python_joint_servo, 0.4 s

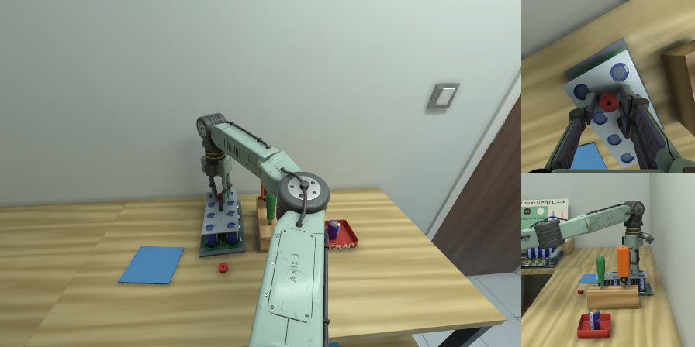R joints 37 101 -86 64 99 -98 -116, 859 -49 101, 0 0 -100, -59 -81 0, 35. Torso joints 599. Base. Camera 243 -24 552, 82 -23 -52, -27 -96 0
arm.servo_j([0.647, 1.769, -1.508, 1.117, 1.723, -1.714, -2.022])
arm.gripper.move(0.035)
torso.move(0.599)
base.move(0.000, 0.000, 0.000)

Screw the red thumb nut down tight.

arm.servo_j([0.646, 1.759, -1.495, 1.117, 1.707, -1.723, -2.787])
arm.gripper.move(0.017)
torso.move(0.600)
